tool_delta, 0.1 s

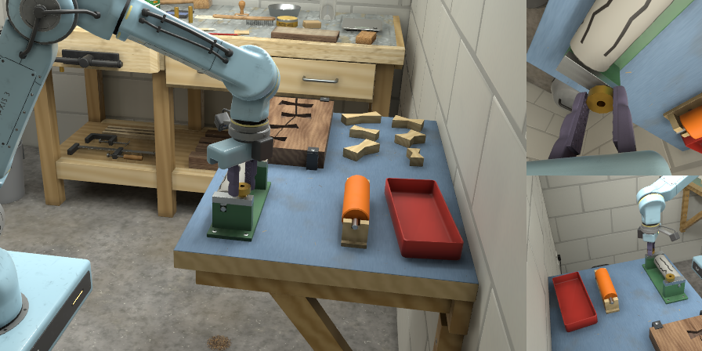R -13 481 1014, -1 100 0, 71 1 71, 27. Camera 571, 1 42 91, 100 -3 0

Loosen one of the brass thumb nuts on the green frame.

R504499499499499446473
